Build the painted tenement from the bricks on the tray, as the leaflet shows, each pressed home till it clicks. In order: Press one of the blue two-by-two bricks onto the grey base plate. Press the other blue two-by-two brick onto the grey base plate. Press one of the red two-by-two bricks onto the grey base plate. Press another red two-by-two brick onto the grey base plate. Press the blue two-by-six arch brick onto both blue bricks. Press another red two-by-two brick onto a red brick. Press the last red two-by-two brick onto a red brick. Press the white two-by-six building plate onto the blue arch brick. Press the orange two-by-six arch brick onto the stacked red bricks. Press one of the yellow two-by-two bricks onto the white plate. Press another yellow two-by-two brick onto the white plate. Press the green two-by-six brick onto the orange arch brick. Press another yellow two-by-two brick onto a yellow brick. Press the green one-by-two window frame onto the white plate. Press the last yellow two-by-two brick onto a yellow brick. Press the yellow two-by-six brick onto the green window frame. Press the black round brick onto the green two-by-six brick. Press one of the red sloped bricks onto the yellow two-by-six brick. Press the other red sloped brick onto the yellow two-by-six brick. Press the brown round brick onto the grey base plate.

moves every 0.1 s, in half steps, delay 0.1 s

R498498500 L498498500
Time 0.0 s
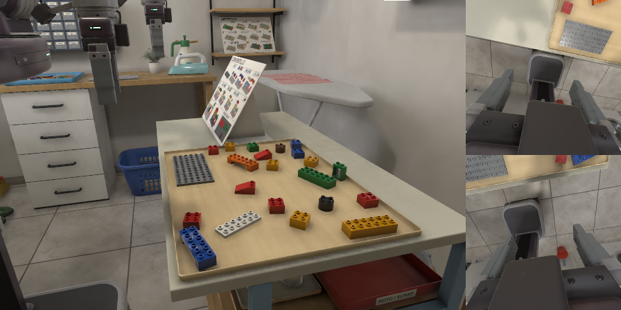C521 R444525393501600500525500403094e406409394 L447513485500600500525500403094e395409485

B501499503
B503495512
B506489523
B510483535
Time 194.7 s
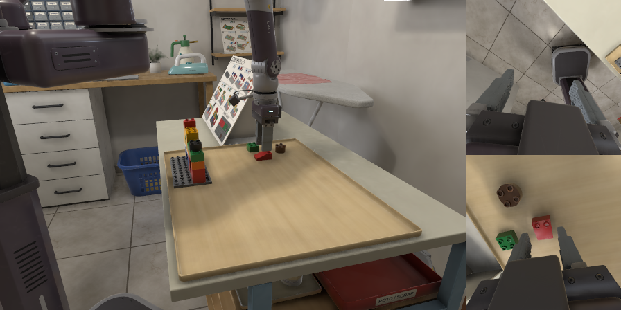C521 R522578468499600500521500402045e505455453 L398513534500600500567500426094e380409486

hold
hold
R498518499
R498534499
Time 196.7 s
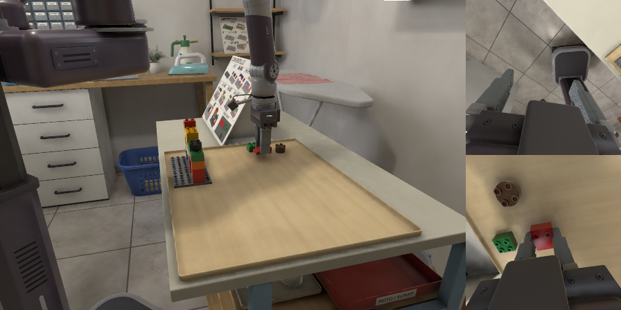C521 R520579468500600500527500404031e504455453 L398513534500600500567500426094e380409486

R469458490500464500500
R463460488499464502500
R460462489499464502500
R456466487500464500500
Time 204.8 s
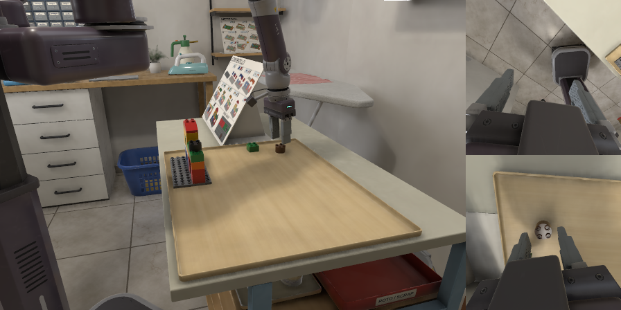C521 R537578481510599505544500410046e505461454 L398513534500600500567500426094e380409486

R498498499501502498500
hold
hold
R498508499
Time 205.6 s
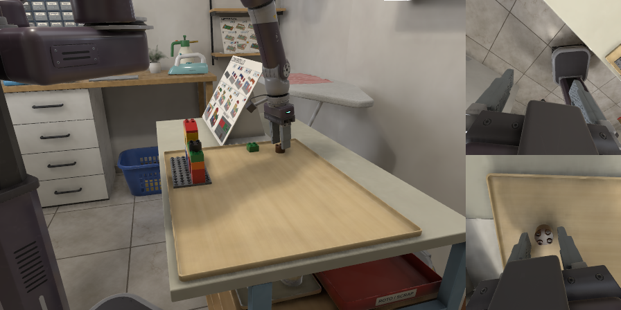C521 R537583482511599505543500410046e505466454 L398513534500600500567500426094e380409486

hold
R498498499
R498498499500500500473
hold
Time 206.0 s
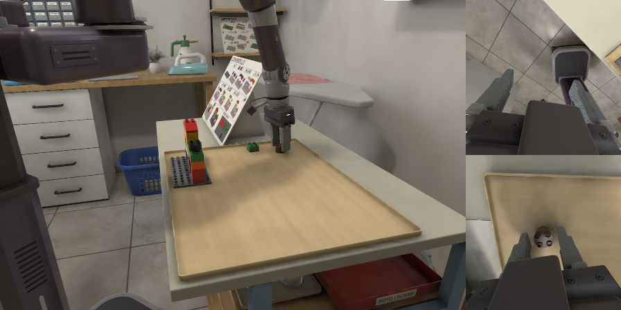C521 R537584481511599505543500410041e505466454 L398513534500600500567500426094e380409486

hold
hold
R498498499
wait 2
R489476498503500502500
R474456496504502505500
R444450491504504505500
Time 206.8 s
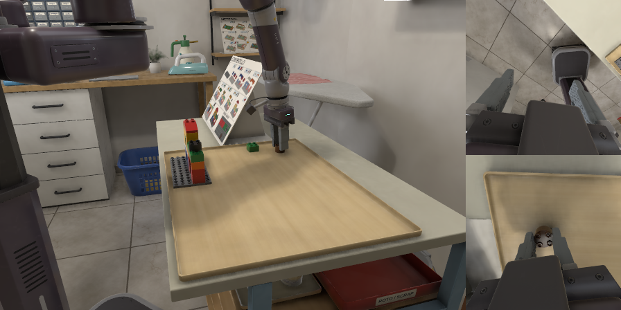C521 R536581481510599507543502410030e505461454 L399513534500600500567500426094e380409486

R419456487502504504500
R403466481500506504500
R397474480500506504500
R400482482500506504500
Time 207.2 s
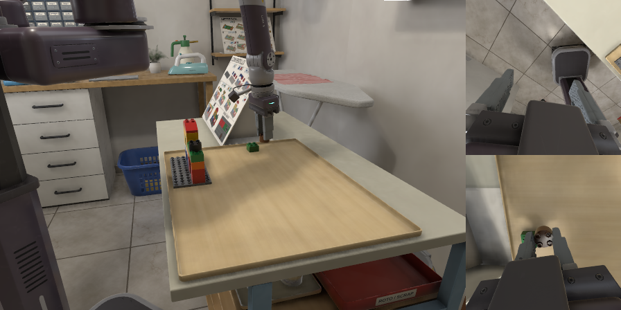C521 R519573479508599508539504408030e497449457 L398513534500600500567500426094e380409486

R410484486500506504500
R434488492498504503500
R460492492495502497500
R475496491493504493500
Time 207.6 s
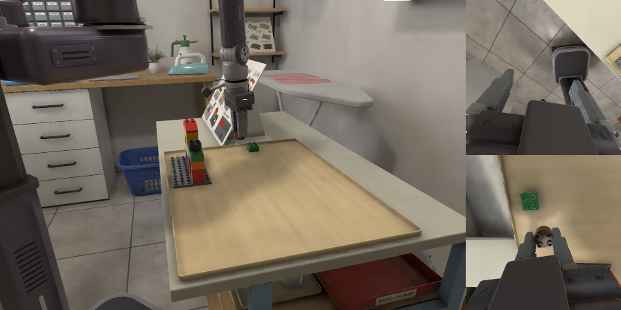C521 R504570476506600508537505407030e491445460 L398513534500600500567500426094e380409486

R481496493492504490500e478496527
R486498491e431524430
Re441524420
Re448526418
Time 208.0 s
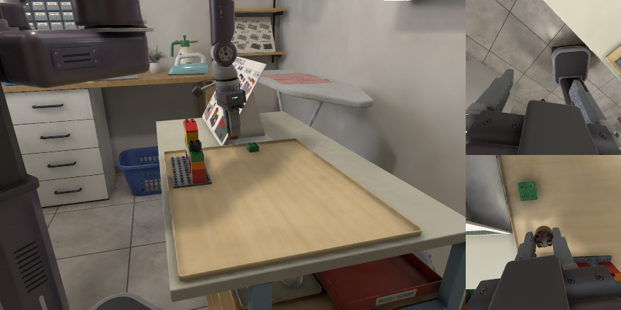C521 R500569475510599504535500406030e488443464 L398513534500600500567500426094e380409485

Re448526418
R498500496
hold
B499499500
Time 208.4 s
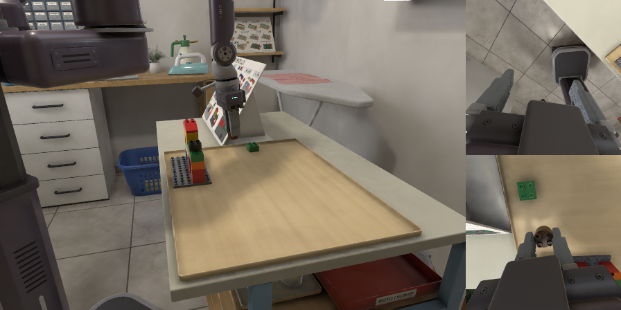C521 R500570475510599504535500406030e488443464 L398513534500600500567500426094e380409485

B494496500
B487493500
B486492500
hold
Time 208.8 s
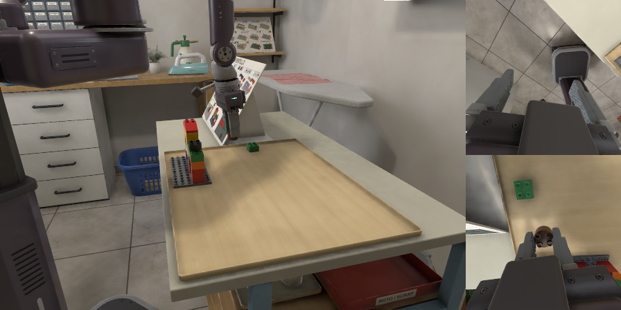C521 R499570472510599503535499406030e487443459 L398513531500600500567500426094e380409480

hold
hold
hold
hold
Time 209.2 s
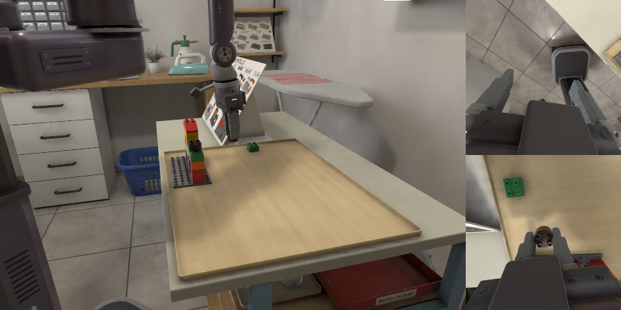C521 R500570470510599504535500406030e488443458 L398513529500600500567500426094e380410480

hold
hold
hold
hold
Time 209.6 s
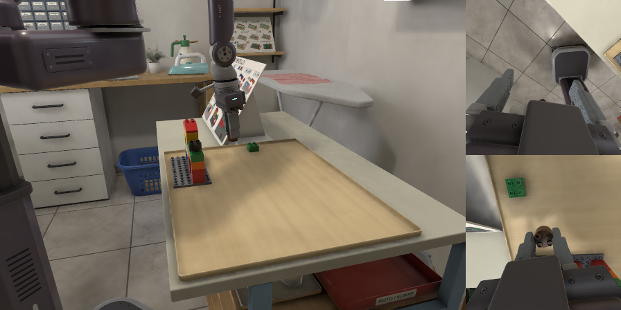C521 R499569470510599504535500406030e487443459 L398512529500600500567500426094e380409480

hold
R497470501503500507500
R496442500507502511500
R496436495506502509500
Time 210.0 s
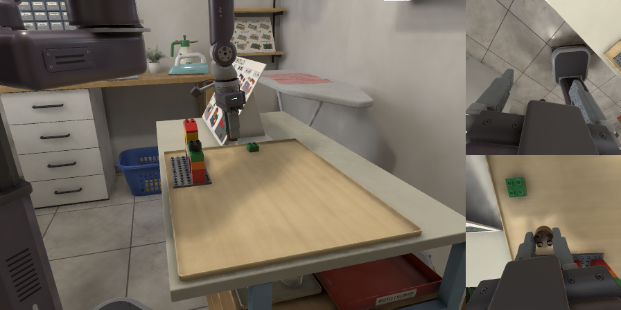C521 R500565471508600505535502406030e488438456 L398513529500600500567500426094e380409480

R496442495504502505500
R496448495501502503500
R499450494e487456483 Le502500501
R493434493498504499500
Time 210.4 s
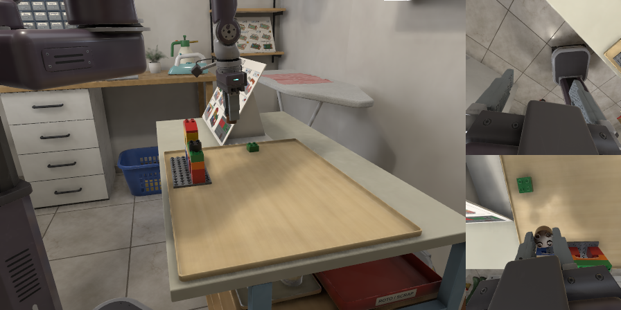C521 R499553470504600508533506406030e487428452 L398512529500600500567500426094e380409481

R482404484498506499500
R454416468497506501500
R423462454498506503500
R415494447498506503500
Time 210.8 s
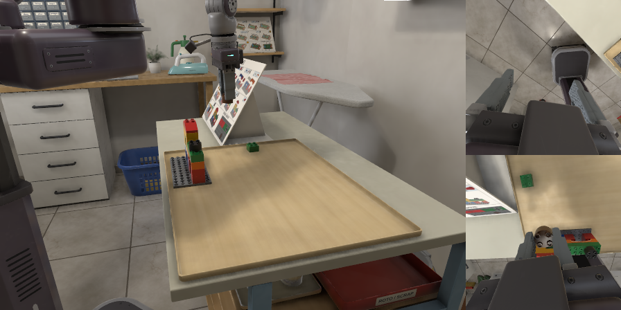C521 R494540467505600507530506405030e480416445 L398513529500600500567500426094e380409480

R423508442498506503500
R426516437498504503500
R426518430500506504500
R423528423500506504500
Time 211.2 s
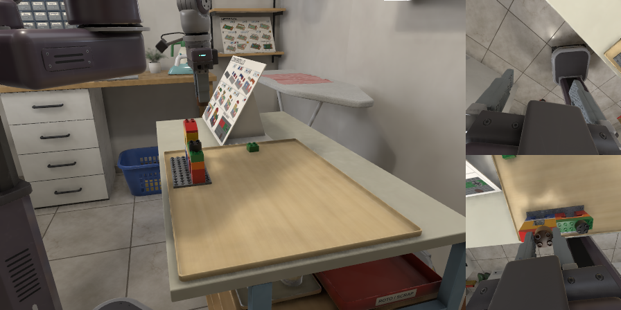C521 R478540456503600506526505404030e473414446 L398513529500600500567500426094e380410481

R430546427498506503500
R441568439498504503500
R466590464
R486602484
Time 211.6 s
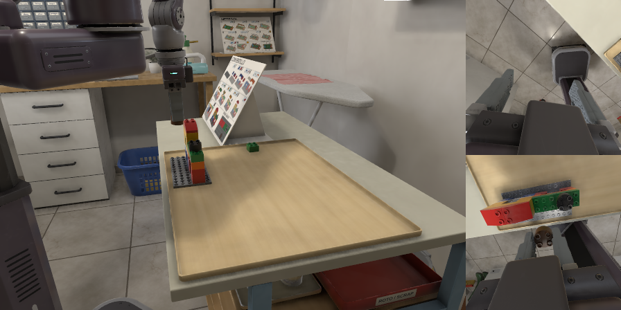C521 R462553440501600505522504403030e469433460 L398513529500600500567500426094e380410481

R497604493500500500500
R502596497499500494500
R505578496498500485500
R505552496497500479500
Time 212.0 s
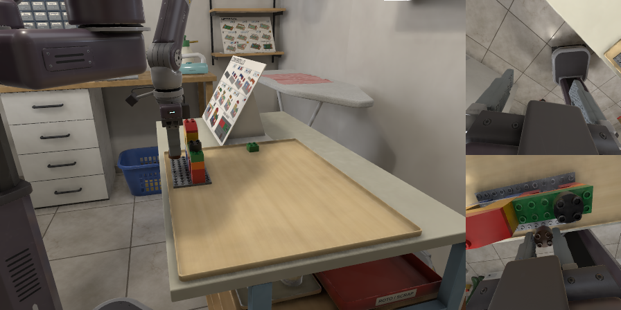C521 R462575440503600503522503402030e467457468 L398513529500600500567500426094e380409480

R502524497e449506461 Le501498503
hold
R500496496500500500500
hold
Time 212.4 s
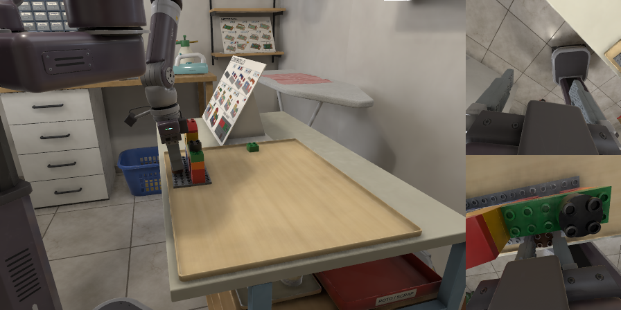C521 R462580439512599503522500402030e460458463 L398513529500600500567500426094e380409481

hold
R499508497
R500512493
R500508493501500498500
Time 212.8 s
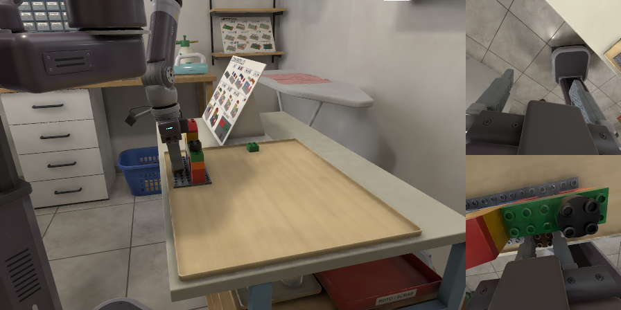C521 R462580439511599502522500402030e460459463 L398513529500600500567500426094e380409481

R502502494
R502500497
R503500499
R501500503
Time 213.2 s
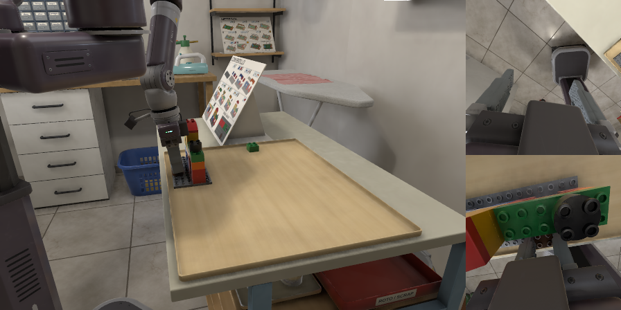C521 R463581439512599503522500402030e461461463 L398513529500600500567500426094e380409481

R495500504
R493500500
R496500495
R501500491
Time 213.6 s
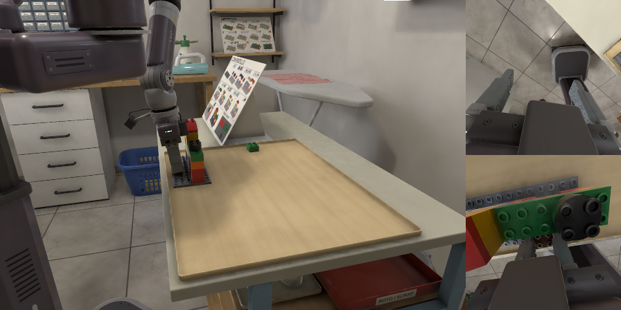C521 R462582439512599503522500402030e459460464 L398513529500600500567500426094e380409481

R504502493
R502506497
R502512501
R502516501
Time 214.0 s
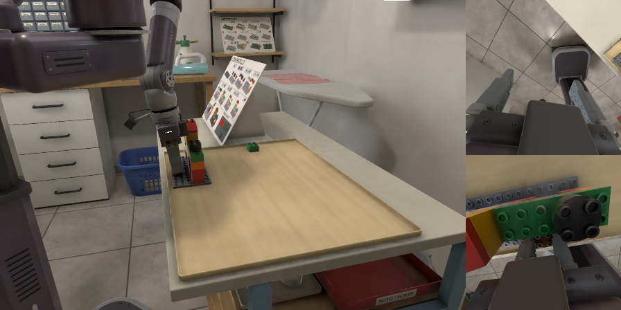C521 R462582438512599503522500402030e460461464 L398513529500600500567500426094e380409481

hold
R502506501
R500498500500500500510
R500498500500500500509
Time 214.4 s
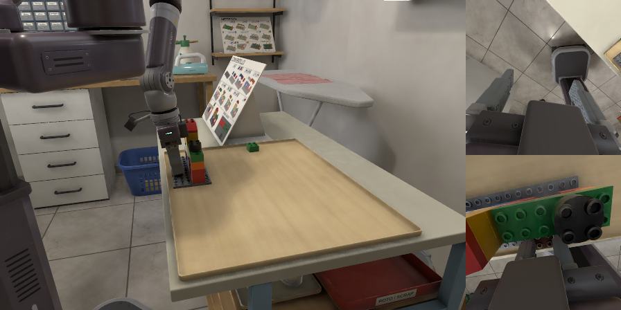C521 R462582438512599502522500402030e460462464 L398513529500600500567500426094e380409481

R500498500
hold
hold
hold
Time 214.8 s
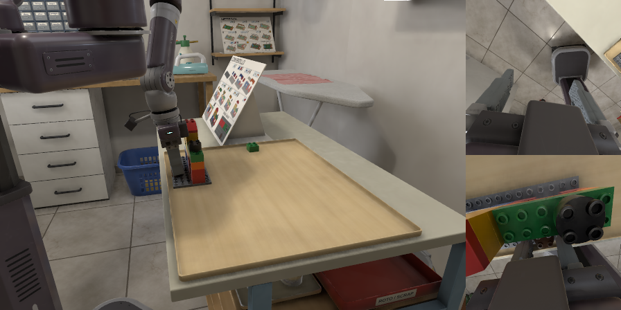C521 R462582439512599502522500402039e460461464 L398513529500600500567500426094e380409481

hold
R497476501502502511500
R494452501503502521500
R497430498503500518500
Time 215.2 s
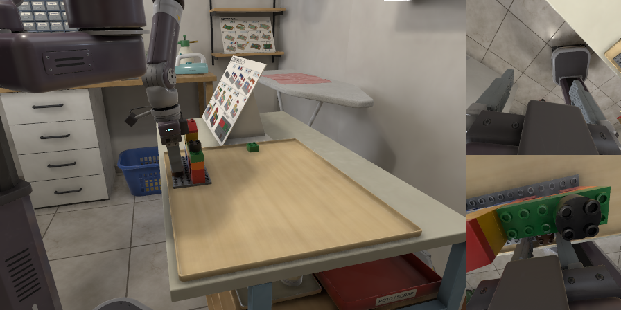C521 R462577439505600504521502402039e465456462 L398513529500600500567500426094e380409481

R499416494
R503408495498500503500
R509408496
R523416498497500501500
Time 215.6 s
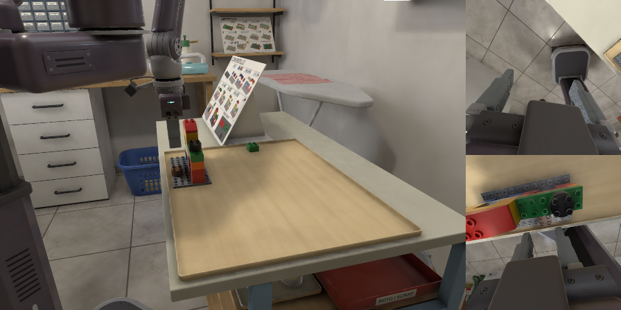C521 R462561439501600503521503402039e468440456 L398513529500600500567500426094e380409481

R534430498496500500500
R540450497494500501500
R533468497
R518484497497500501500
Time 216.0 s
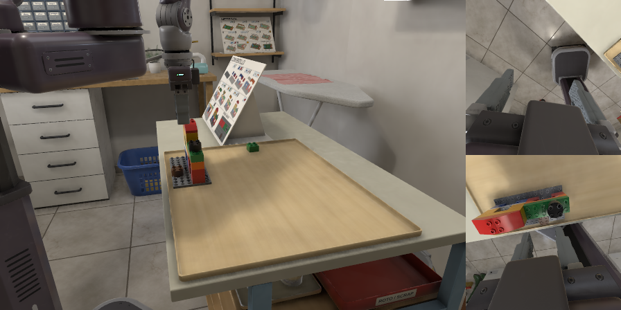C521 R469548439500600501521501402039e472422445 L398513529500600500567500426094e380409481

R506494499
hold
hold
R499498497
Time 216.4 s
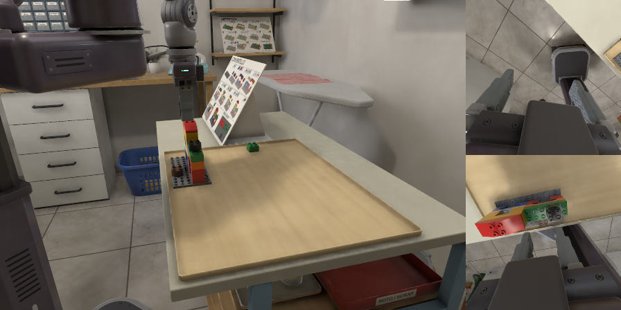C521 R471547439500600500521500402039e473420443 L398513529500600500567500426094e380409481

hold
hold
hold
hold
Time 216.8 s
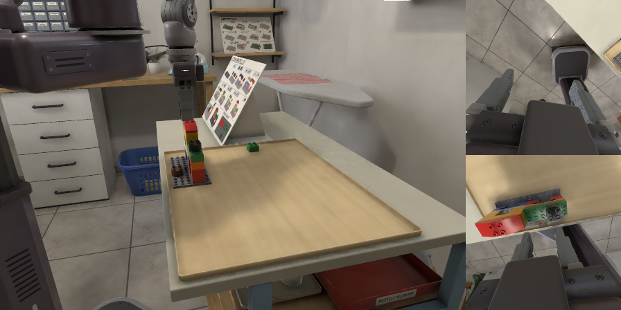C521 R471547439500600500521500402039e473420443 L398513529500600500567500426094e380409481

hold
hold
hold
hold
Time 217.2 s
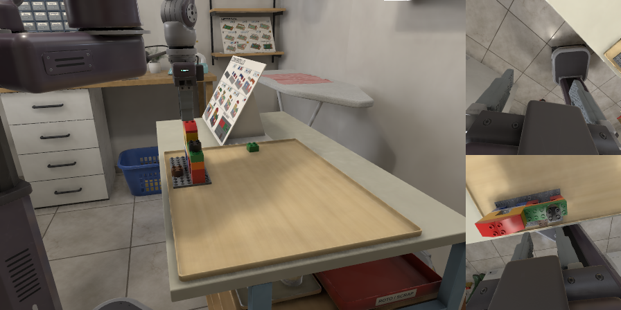C521 R471547439500600500521500402039e473420443 L398513529500600500567500426094e380409481

done
